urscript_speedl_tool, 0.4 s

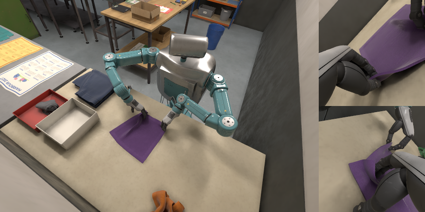R -82 863 596, 1 100 -1, 89 -1 -46, 78, tips 15 0 125, 21 93 126, 4 93 126. L 98 856 491, -11 98 -13, 62 18 76, 0, tips 16 -41 123, 20 -56 125, 5 -55 124. Base. Camera 1684, 6 79 61, 100 -7 0

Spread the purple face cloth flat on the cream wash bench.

speedl(in_tool([0.002, 0.018, -0.004, 0.12, 0.01, 0.02]), a=5) # right
rq_move(66) # right
set_thumb([0.001, 0.013, 0.000]) # right
set_index([0.000, -0.016, 0.000]) # right
set_middle([0.000, -0.014, 0.000]) # right
speedl(in_tool([0.000, 0.000, 0.000, 0.00, 0.00, 0.00]), a=5) # left
rq_move(255) # left
set_thumb([0.000, 0.000, 0.000]) # left
set_index([0.000, 0.000, 0.000]) # left
set_middle([0.000, 0.000, 0.000]) # left
set_base([0.000, 0.000, 0.000])
